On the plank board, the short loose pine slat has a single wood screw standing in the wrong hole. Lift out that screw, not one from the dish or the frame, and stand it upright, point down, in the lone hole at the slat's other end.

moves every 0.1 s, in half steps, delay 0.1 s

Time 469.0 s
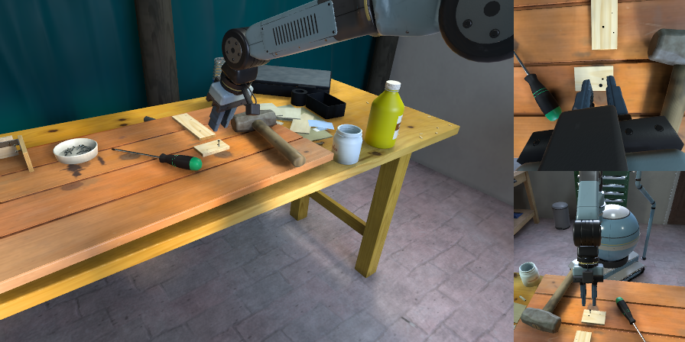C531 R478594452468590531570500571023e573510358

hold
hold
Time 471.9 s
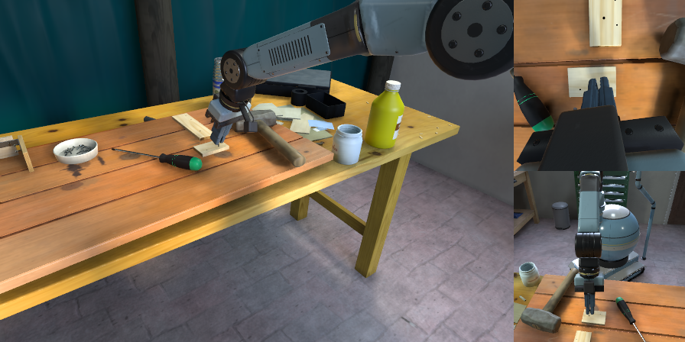C531 R477604452468590531570500571005e571515360

R503494500496500516500
R504496501493500521500
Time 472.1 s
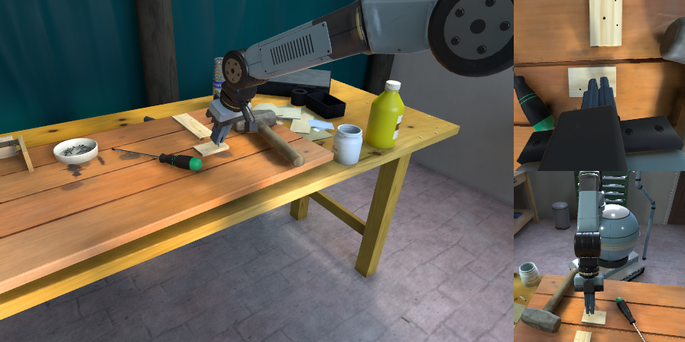C531 R478603452465589530570504571005e574513362

R503494500493500524500
R504492501493500524500
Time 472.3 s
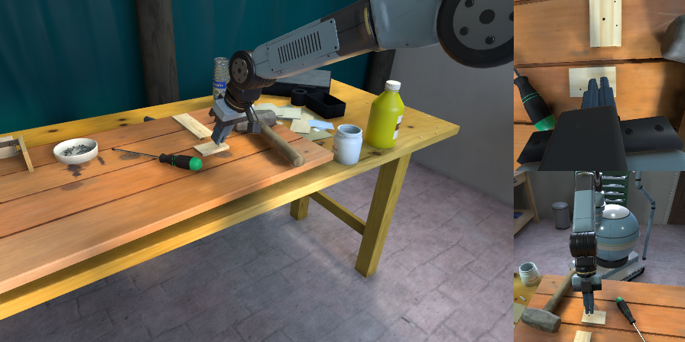C531 R478603453458586528570511571005e578511365

R503492500494500523500
R503494500494500520500
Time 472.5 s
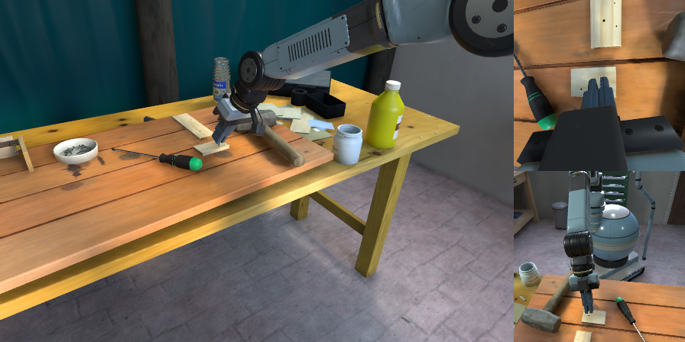C531 R478603453451583526569519570005e583510368

R500492497
R499490499
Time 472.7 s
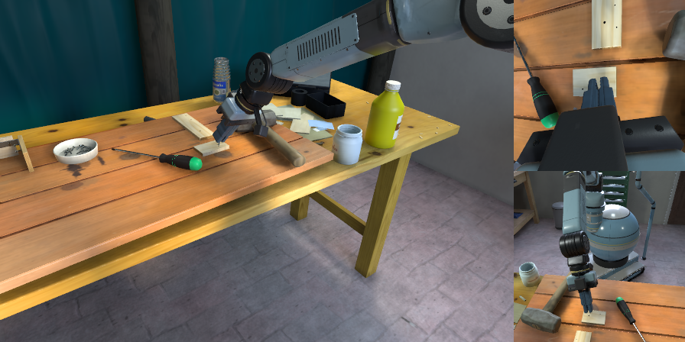C531 R479603453445580525567524570005e586510370

R493488493501500493500
R487490490504500484500
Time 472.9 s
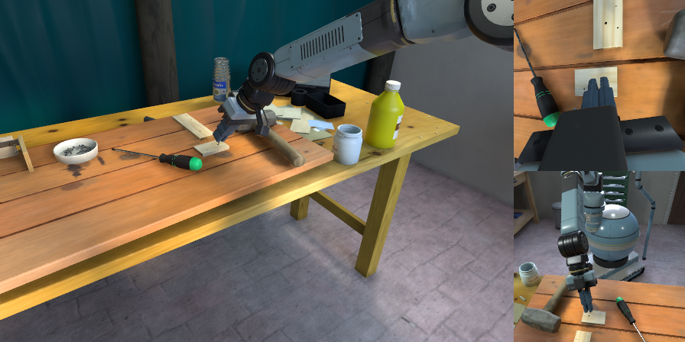C531 R478602453445580524567525570005e586509370

R477490483507500479500
R476494482507500476500
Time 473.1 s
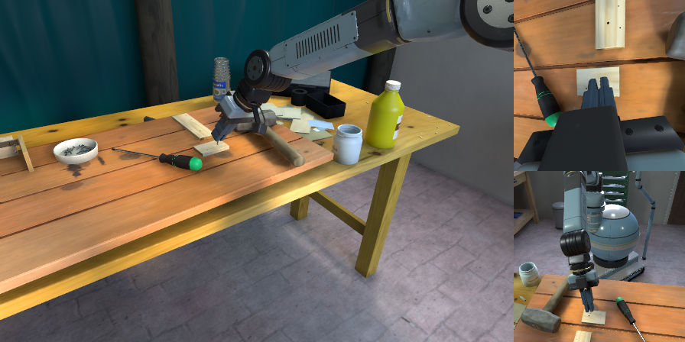C531 R477601451451583526568519571005e579510365

R476498482507500476500
R479500485507500479500
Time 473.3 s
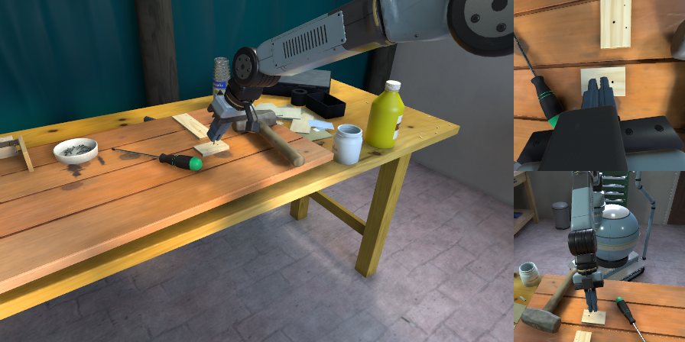C531 R475601450456586527569513571005e576511363

R482500487506500483500
R489498492504500487500
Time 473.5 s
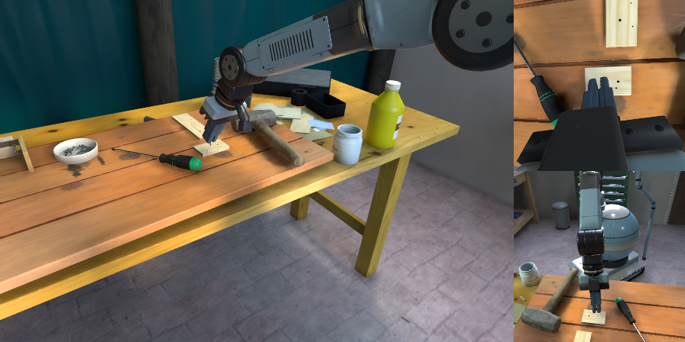C531 R472601448464589530570504571005e569515358

R494502494
hold
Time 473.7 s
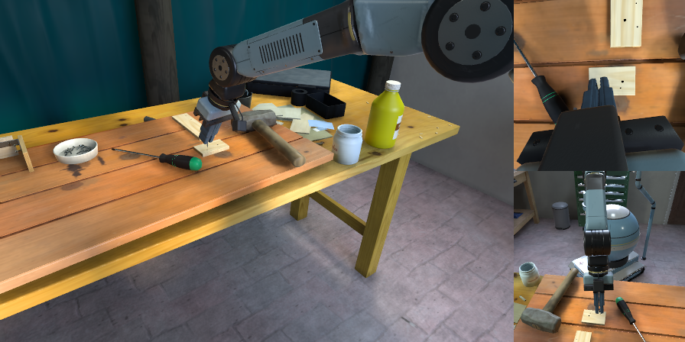C531 R471601447468590531570501571005e567516357

R499496499501500499500
R499496499
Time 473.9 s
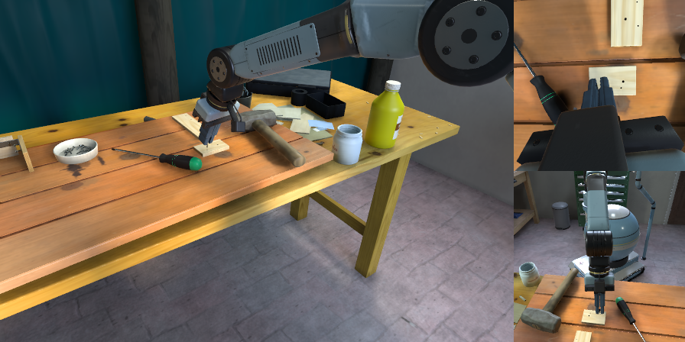C531 R471602447468590531570500571005e567516357

hold
hold
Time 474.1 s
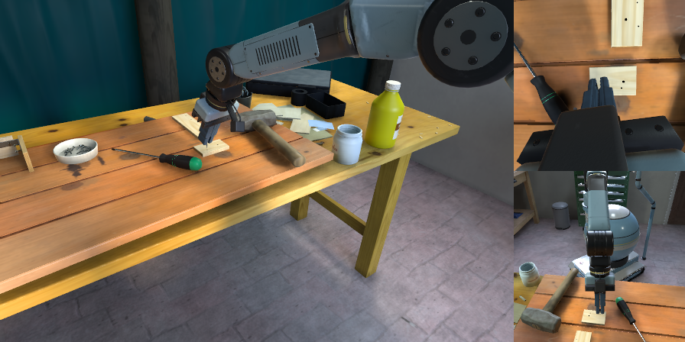C531 R470601447469590531570500571005e567516356

hold
R501498499503500500500
R501498499507500499500
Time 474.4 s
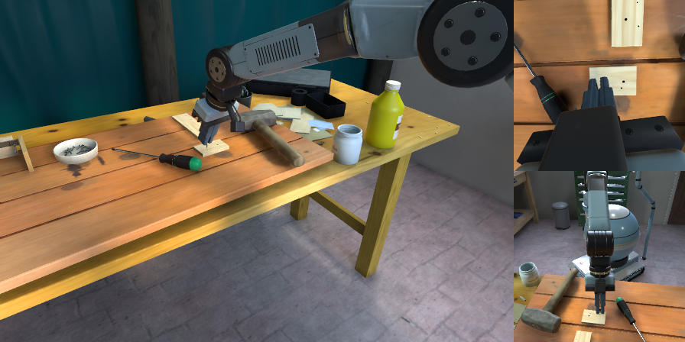C531 R471602447469590531570499571005e567516356

R500500497507500499500
R500504500
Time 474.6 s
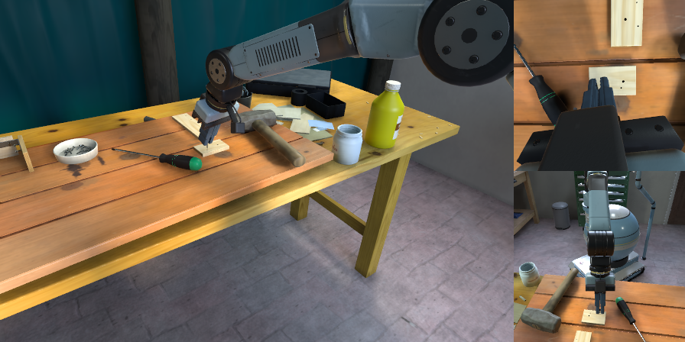C531 R471602447469589534570497571005e566515355

R500508500
R499506499
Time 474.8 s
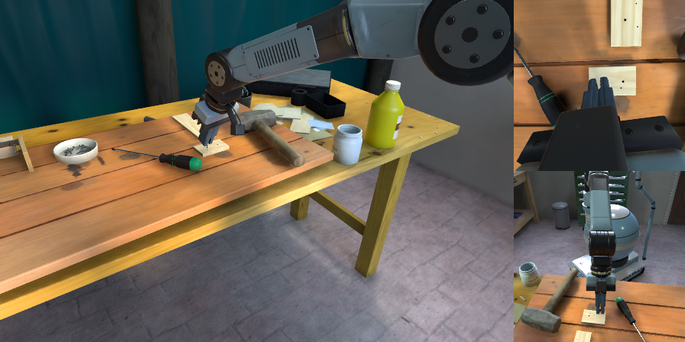C531 R471603447469589535570497571005e566516355

R500502497
R500500497
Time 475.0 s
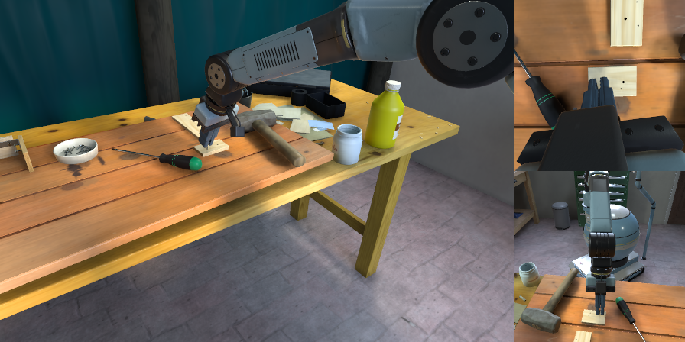C531 R471603447469589535570497571005e566516355

R500500500
hold
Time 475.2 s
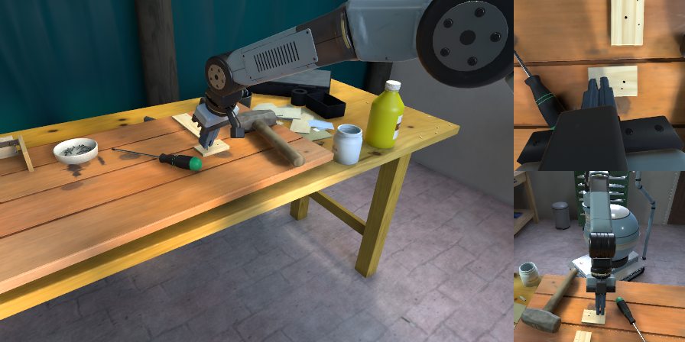C531 R471604447469589535570497571005e566516355

R500500500
hold
hold
R500500500500500500532
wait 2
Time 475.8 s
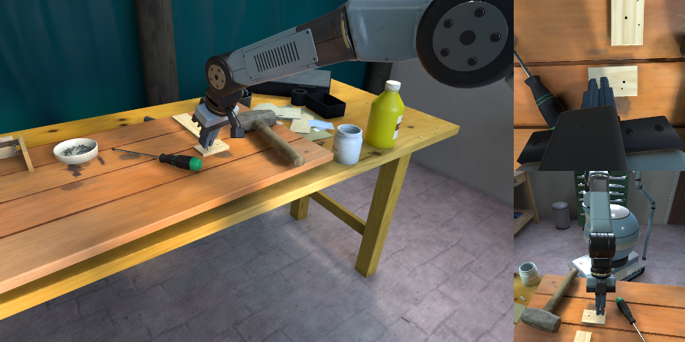C531 R471604447469589534570497571005e566516355

hold
hold
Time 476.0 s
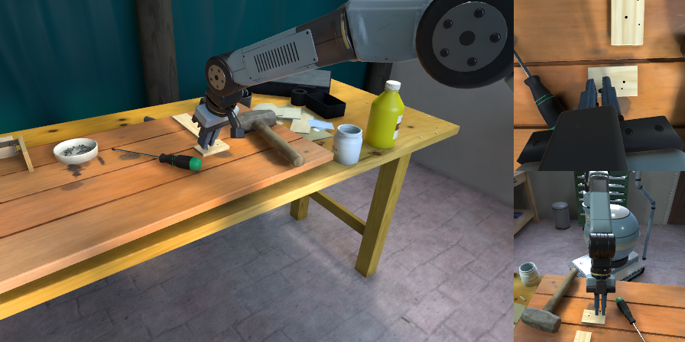C531 R471604447469589534570497571020e566516355

hold
hold
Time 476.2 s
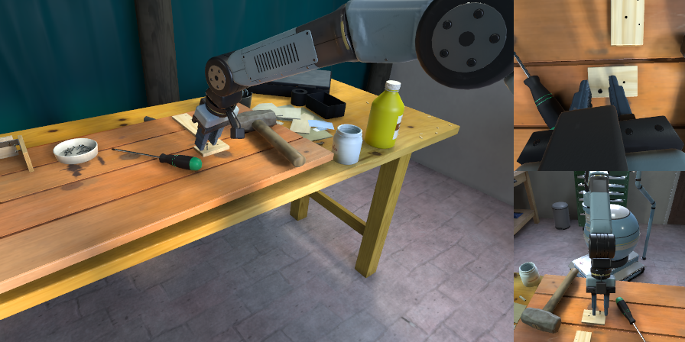C531 R471604447469589534570497571037e566516355

R500498497
R500492497
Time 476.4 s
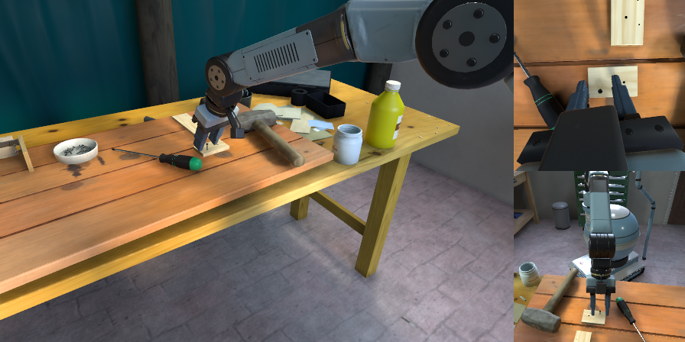C531 R471604447469589534570497571037e566516355

R500480497
R501460499
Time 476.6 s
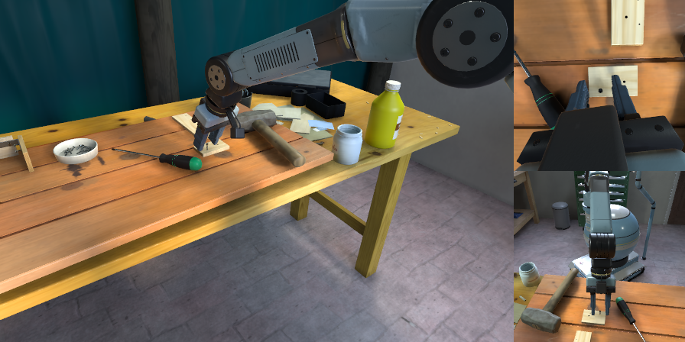C531 R471603447469589535570497571037e566516355

R504444496
R507428490
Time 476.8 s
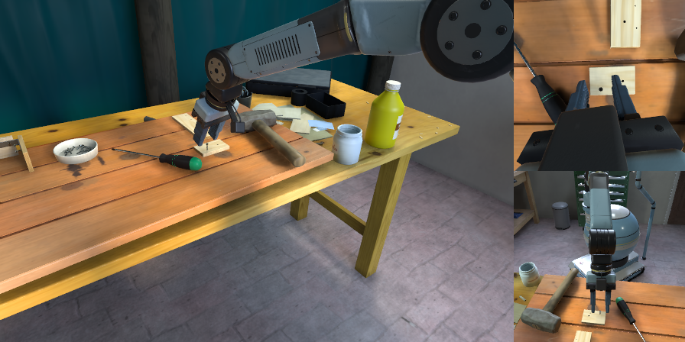C531 R471597447469589535570497571037e567512354

R510416487
R511416486
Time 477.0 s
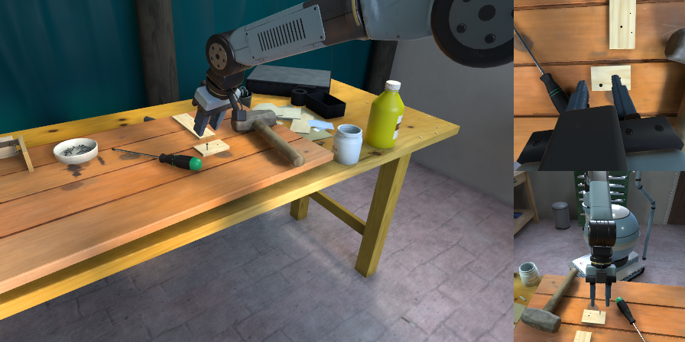C531 R472591446469589535570497571037e568510353

R513426484
R510442484
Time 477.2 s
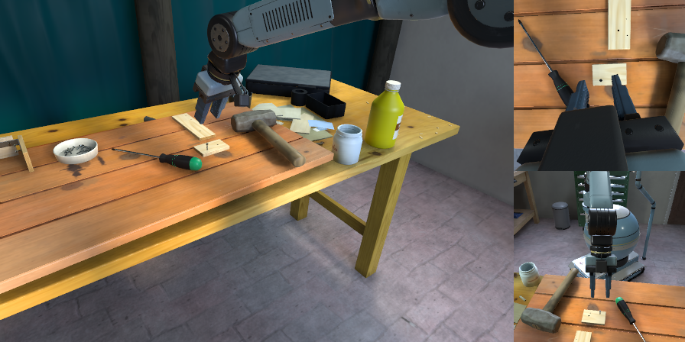C531 R473583444469589535570497571037e570504351

R508460489
R506478494
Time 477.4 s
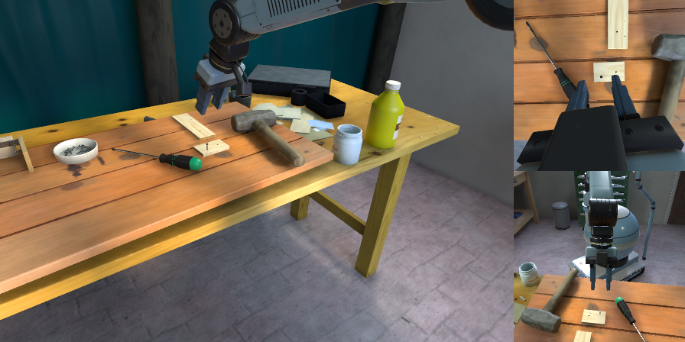C531 R474577443469589535570497571037e572498349

R501488499
hold
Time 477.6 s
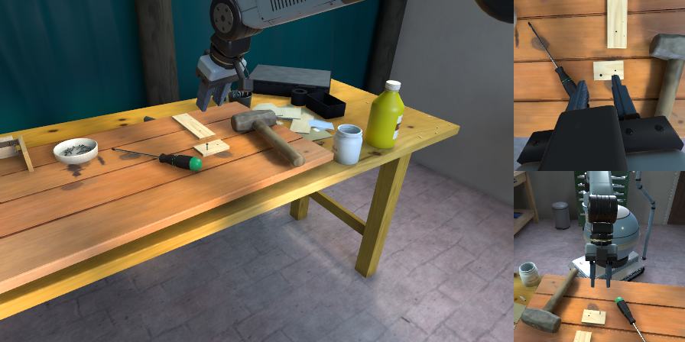C531 R475576443469589535570497571037e572498349

hold
hold
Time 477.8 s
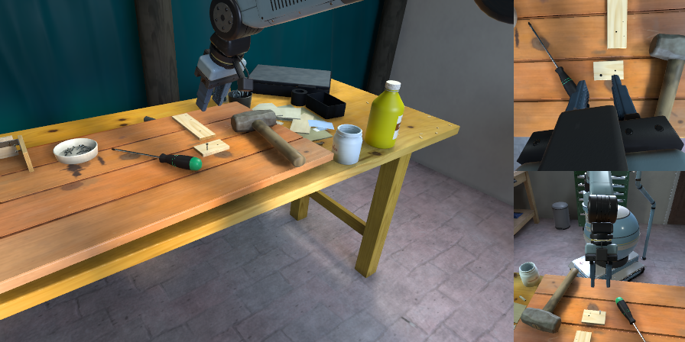C531 R474576443469589534570497571037e572498349

hold
hold
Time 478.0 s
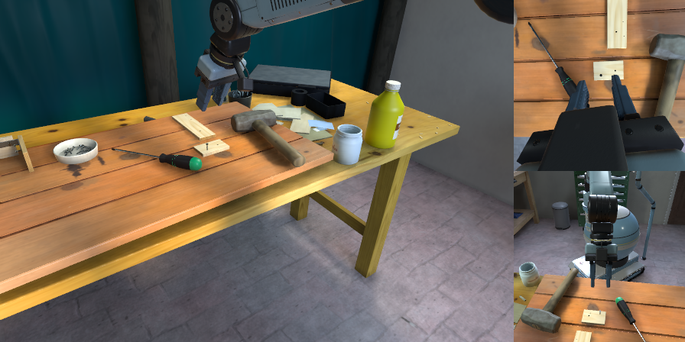C531 R474576443469589534570497571037e572498349

hold
hold
